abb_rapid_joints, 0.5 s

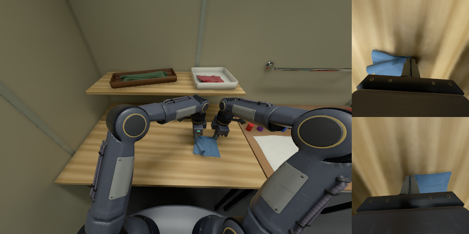R joints -5 23 -2 95 -18 64 -76, 471 -226 20, 0 6 -100, -100 5 0, 3. L joints -34 53 9 67 -20 72 -44, 477 -118 22, 0 -7 -100, 100 -6 0, 2. Torso joints 309. Base. Head 0 42. Camera 56 -1 550, 74 0 -67, 0 -100 0
T_ROB_R: MoveAbsJ [-5.0,23.2,-2.5,94.5,-17.7,64.1,-76.2], vmax, fine, tool0;
T_ROB_R: g_MoveTo 3.2;
T_ROB_L: MoveAbsJ [-34.4,52.6,9.2,67.5,-20.3,72.3,-44.4], vmax, fine, tool0;
T_ROB_L: g_MoveTo 1.9;
Set_torso [309.3];
Set_base [0.0,0.0,0.0];
Set_head [-0.1,42.1];

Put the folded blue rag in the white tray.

T_ROB_R: MoveAbsJ [-5.0,23.1,-2.5,94.6,-17.7,64.0,-76.2], vmax, fine, tool0;
T_ROB_R: g_MoveTo 2.8;
T_ROB_L: MoveAbsJ [-34.4,52.3,9.3,67.4,-20.2,72.6,-44.5], vmax, fine, tool0;
T_ROB_L: g_MoveTo 21.9;
Set_base [0.0,0.1,0.0];
Set_head [-0.1,42.2];
